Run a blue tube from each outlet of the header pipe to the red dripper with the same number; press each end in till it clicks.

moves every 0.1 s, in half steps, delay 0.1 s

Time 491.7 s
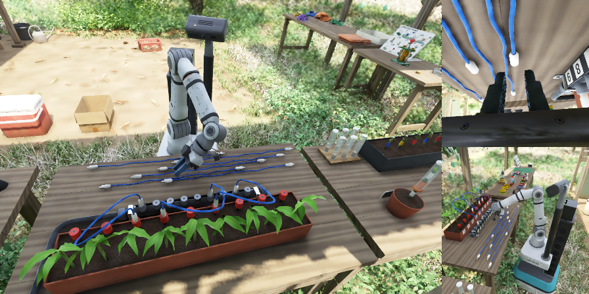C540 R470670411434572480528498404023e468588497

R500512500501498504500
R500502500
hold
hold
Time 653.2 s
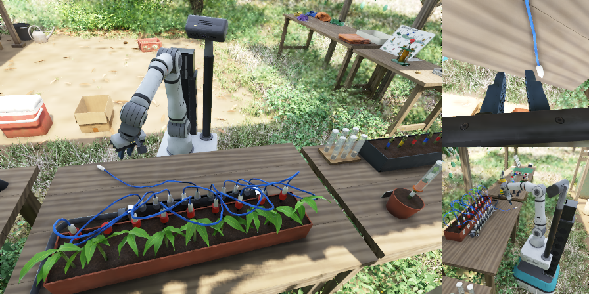C540 R418655417462591518435488425023e455587498

R416528510527486522500
R430536507525488521500
R448542504521490518500
R467546502517492513500
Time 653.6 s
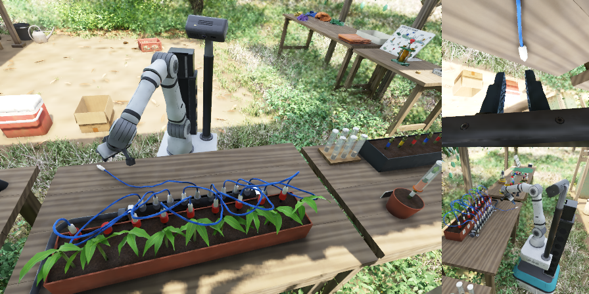C540 R400663420446578532445496417023e451590487

R481544501512494510500
R492534501507496508500
R498522501506496504500
R501510502503498501500
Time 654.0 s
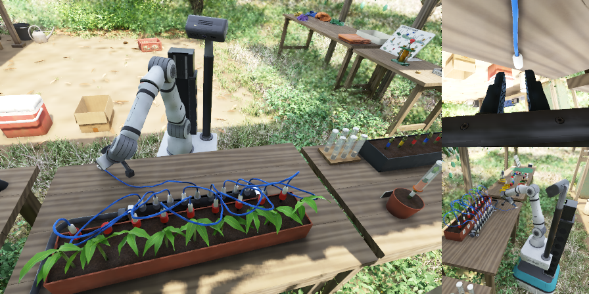C540 R396671420439571536449499414023e451591482

hold
hold
hold
R491506503501500504500
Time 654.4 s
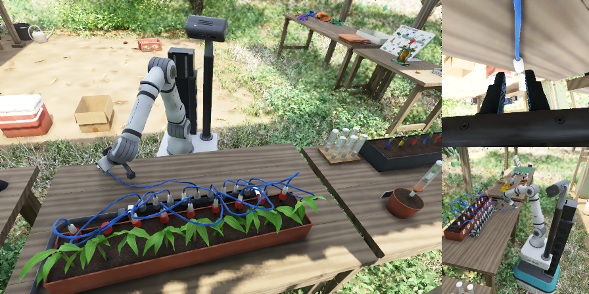C540 R396672420439570536449500414023e451591482

R481514505503498508500
R473520508505498509500
R472524510505498509500
R477524508
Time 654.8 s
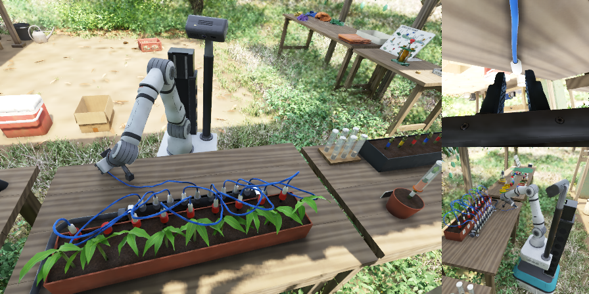C540 R393674421436567537450500413023e450592481

R488520507
R493516505
R496510501
R498506501
